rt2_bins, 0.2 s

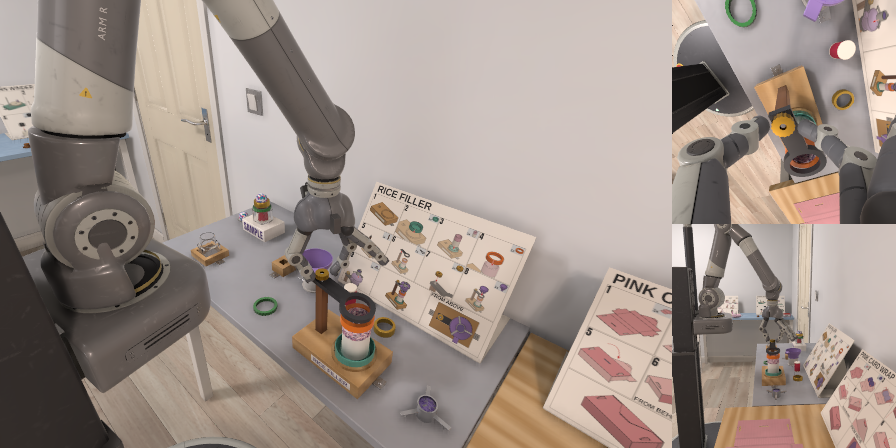R 372 -156 207, 0 0 -100, 84 -55 0, 33, tips 0 -29 176, 30 123 159, 0 27 178, -30 124 157. Camera -120 -501 654, 73 47 -49, 56 -83 3

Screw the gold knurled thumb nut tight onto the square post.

0 128 128 128 128 128 206 201 128 128 128 128 128 128 128 128 128 128 128 128
